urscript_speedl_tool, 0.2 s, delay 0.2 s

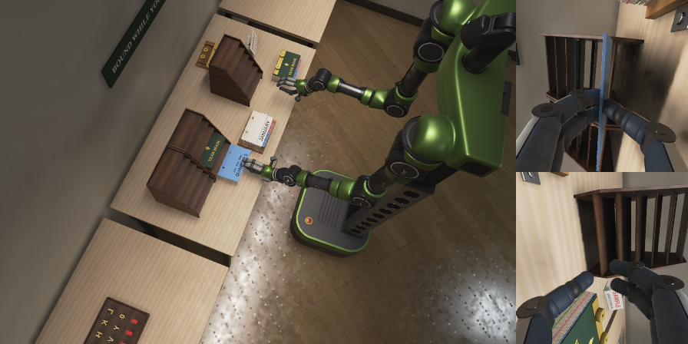R 235 1614 1051, -85 42 32, -40 -91 15, 18, tips 0 -18 145, 12 17 147, -12 17 146. L 63 1656 652, -93 2 36, 2 100 0, 0, tips 0 8 144, 12 -7 146, -12 -6 147. Base. Camera 1723, 7 94 35, 100 -7 0

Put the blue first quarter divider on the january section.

speedl(in_tool([0.000, 0.000, 0.000, 0.00, 0.00, 0.00]), a=5) # right
rq_move(219) # right
set_thumb([0.000, 0.000, 0.000]) # right
set_index([0.000, 0.000, 0.000]) # right
set_middle([0.000, 0.000, 0.000]) # right
speedl(in_tool([0.165, -0.119, -0.008, -0.10, 0.00, 0.01]), a=5) # left
rq_move(255) # left
set_thumb([0.000, 0.000, 0.000]) # left
set_index([0.000, 0.000, 0.000]) # left
set_middle([0.000, 0.000, 0.000]) # left
set_base([0.000, 0.000, 0.00])
